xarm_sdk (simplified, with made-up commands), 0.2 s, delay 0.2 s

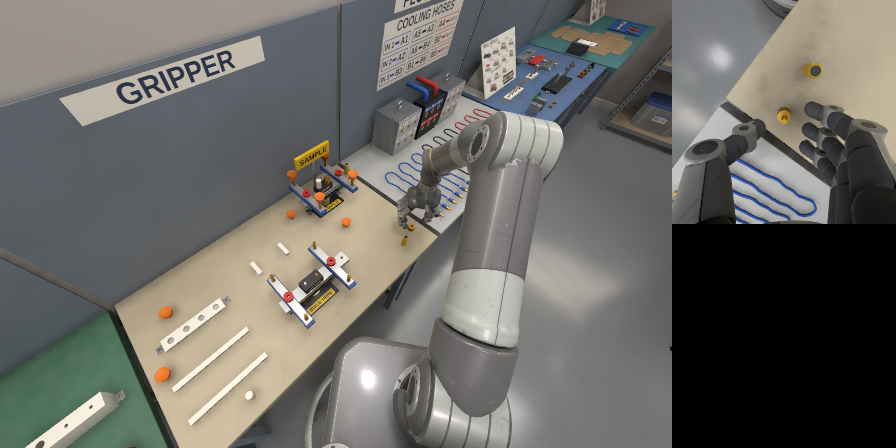R 675 -25 917, 0 0 -100, -5 100 0, 49, tips 0 -37 176, 30 35 178, 0 35 178, -30 35 178. Base. Camera 13 169 1725, 59 10 -80, 17 -99 0
arm.set_servo_cartesian([675.0, -25.2, 917.3, -180.0, 0.1, -177.0])
arm.set_gripper_position(275)
arm.move_thumb(0.0, -37.5, 176.2)
arm.move_index(30.3, 35.1, 178.3)
arm.move_middle(0.0, 35.1, 178.2)
arm.move_ring(-30.3, 34.6, 178.0)
base.move(0.0, 0.0, 0.0)

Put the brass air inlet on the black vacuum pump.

arm.set_servo_cartesian([675.4, -24.1, 892.6, -180.0, 0.1, -177.1])
arm.set_gripper_position(206)
arm.move_thumb(0.0, -26.3, 173.3)
arm.move_index(30.3, 29.0, 177.2)
arm.move_middle(0.0, 29.0, 177.1)
arm.move_ring(-30.3, 28.9, 177.0)
